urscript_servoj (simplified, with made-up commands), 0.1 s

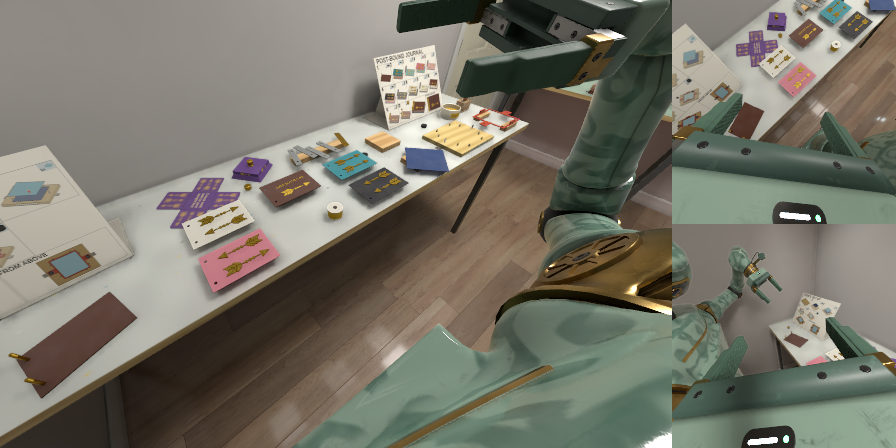R joints 25 58 46 138 -73 84 -33, 273 -242 497, 39 91 -10, 91 -38 14, 110. L joints 99 59 -46 129 -116 107 -16, 402 186 431, 52 -44 -73, -77 -62 -17, 110. Torso joints 352. Base. Head -34 47. Camera 126 -42 538, 56 -39 -73, -56 -83 0
right: servoj([0.4299, 1.0077, 0.8084, 2.4098, -1.2765, 1.4720, -0.5845])
right: rq_move(0)
left: servoj([1.7342, 1.0370, -0.8006, 2.2514, -2.0175, 1.8738, -0.2765])
left: rq_move(0)
set_torso([0.352])
set_base([0.000, 0.000, 0.0000])
set_head([-0.6004, 0.8231])

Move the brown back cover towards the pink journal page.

right: servoj([0.4252, 1.0038, 0.8103, 2.4017, -1.2778, 1.4799, -0.5963])
left: servoj([1.7393, 1.0262, -0.8076, 2.2468, -2.0249, 1.8777, -0.2739])
set_base([0.009, -0.022, 0.0340])
